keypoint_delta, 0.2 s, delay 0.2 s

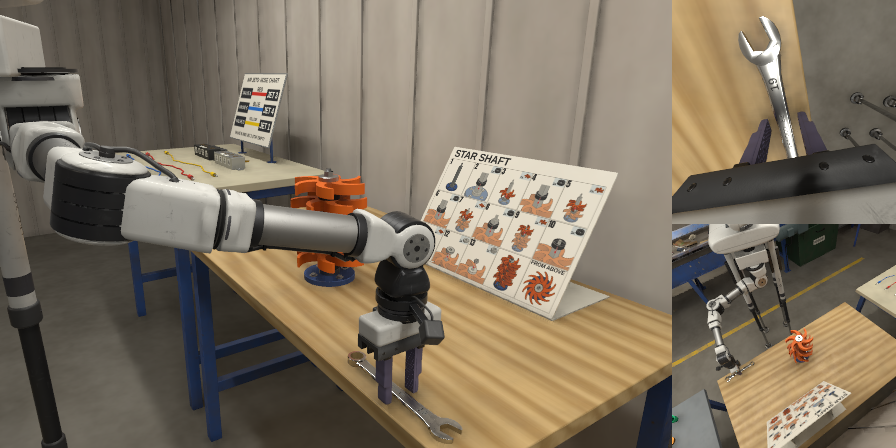R 88 433 628, 0 100 0, -85 1 -53, 38. Base. Camera 446, 0 29 96, 100 0 0

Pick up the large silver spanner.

R500500500468500480532500520
